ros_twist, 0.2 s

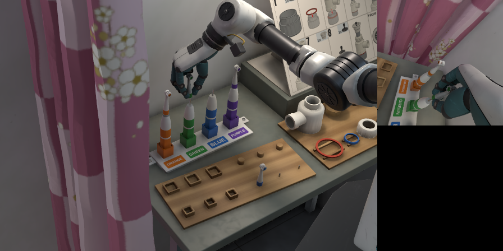R 607 -321 979, -1 1 -100, 70 71 0, 4, tips 15 35 124, 24 54 125, 7 53 125, -10 43 56, -22 41 51. Base. Camera -25 711 1930, 39 -64 -66, -84 -55 4

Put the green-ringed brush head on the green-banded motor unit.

twist: {linear: {x: -0.005, y: -0.006, z: -0.021}, angular: {x: 0.13, y: -0.14, z: 0.05}}
gripper: {position: 0.000}
thumb: {thumb_x: 0.000, thumb_y: 0.000, thumb_z: 0.000}
index: {index_x: 0.000, index_y: 0.000, index_z: 0.000}
middle: {middle_x: 0.000, middle_y: 0.000, middle_z: 0.000}
ring: {ring_x: 0.000, ring_y: 0.000, ring_z: 0.000}
little: {little_x: 0.000, little_y: 0.000, little_z: 0.000}
cmd_vel: {linear: {x: 0.000, y: 0.000}, angular: {z: 0.00}}
